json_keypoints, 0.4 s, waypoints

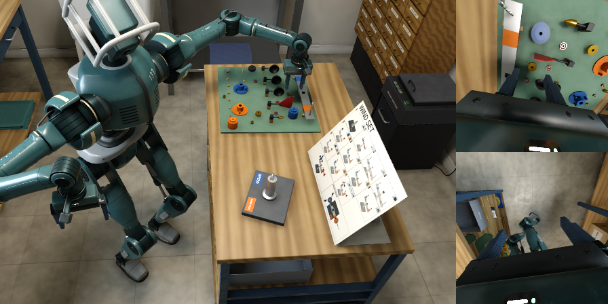R 257 -386 193, 0 -1 -100, -62 -78 0, 110. L 388 614 112, 0 -1 -100, -78 -62 0, 50. Base. Camera 927 -685 1182, -37 56 -74, 81 58 4
{"right": {"points": [257.0, -385.5, 313.2, 297.9, -335.7, 192.9, 216.9, -437.3, 193.5]}, "left": {"points": [387.6, 615.0, 232.1, 360.5, 592.3, 112.2, 415.5, 636.2, 112.0]}, "base": [0.0, 0.0, 0.000]}

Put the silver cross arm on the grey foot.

{"right": {"points": [257.3, -385.4, 313.2, 298.0, -335.6, 192.8, 217.0, -437.3, 193.5]}, "left": {"points": [399.6, 693.6, 189.9, 373.7, 671.8, 69.5, 428.4, 716.1, 70.3]}, "base": [-0.3, 0.1, 0.000]}
